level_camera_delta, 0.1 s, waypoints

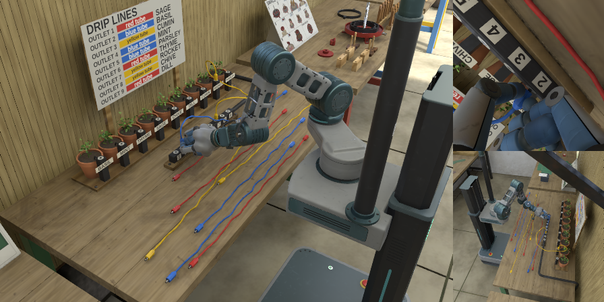R -159 853 1246, -74 47 48, -53 4 -85, 3, tips 0 -19 159, -17 0 123, 0 3 150, 23 0 94. Base. Camera 916, -1 58 82, 100 1 0

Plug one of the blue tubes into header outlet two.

R497499498499499501497t500489497i494500491m500489492r501500504 B500500500
